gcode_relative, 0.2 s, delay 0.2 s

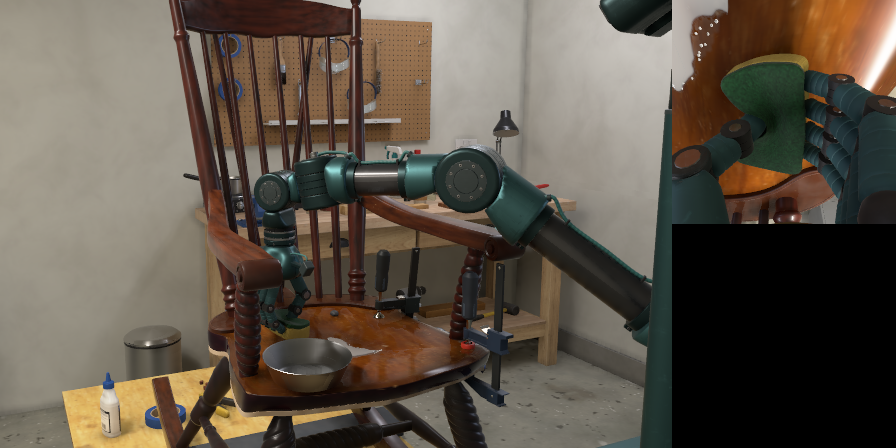R 543 499 977, 0 1 -100, -19 98 0, 27, tips 0 -24 142, 35 20 146, 12 21 146, -12 21 146, -35 20 146. Camera -694 955 1392, 89 -41 -17, -42 -91 0

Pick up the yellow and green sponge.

G91 G1 X4.8 Y-15.8 Z-1.0 A0.3 B-0.1 C-12.7 S19.7
M100 (thumb) 0.0 -2.7 1.1
M100 (middle) 0.0 1.6 0.5
M100 (ring) 0.0 1.6 0.5
